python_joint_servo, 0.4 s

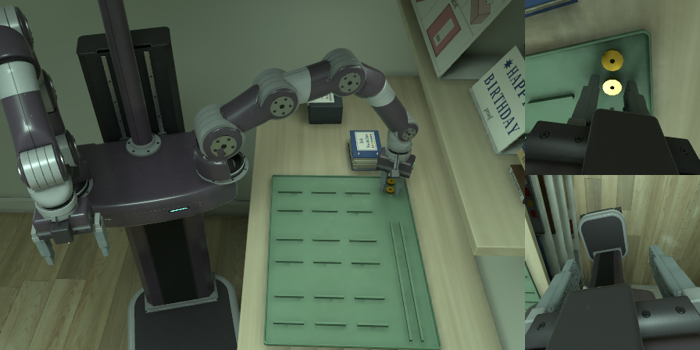R joints -13 -5 8 121 0 55 13, 326 -123 309, 0 0 -100, 0 -100 0, 94. L joints 95 61 7 76 0 36 49, 20 672 23, 1 -1 -100, 59 81 0, 35. Torso joints 721. Base. Camera 1040 132 1122, -72 12 -69, 18 98 -3
right.servo_j([-0.235, -0.081, 0.148, 2.114, 0.001, 0.960, 0.234])
right.gripper.move(0.094)
left.servo_j([1.655, 1.066, 0.124, 1.330, 0.008, 0.629, 0.854])
left.gripper.move(0.035)
torso.move(0.721)
base.move(0.000, 0.000, 0.000)

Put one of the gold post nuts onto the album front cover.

left.servo_j([1.655, 1.078, 0.125, 1.321, 0.008, 0.625, 0.854])
left.gripper.move(0.013)
